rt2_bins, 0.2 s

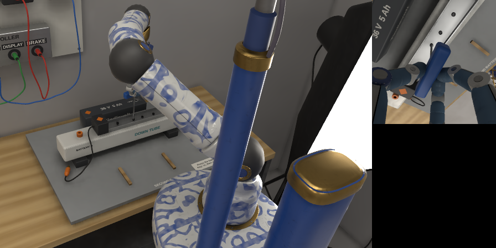R 531 50 1043, 0 -2 -100, -99 -13 0, 9, tips 0 -18 145, 6 8 142, -3 8 141. Base. Camera -475 548 1797, 65 -46 -61, -50 -86 11

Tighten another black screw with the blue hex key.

0 128 129 128 128 128 88 190 128 128 128 128 128 128 128 128 128 128 128 128
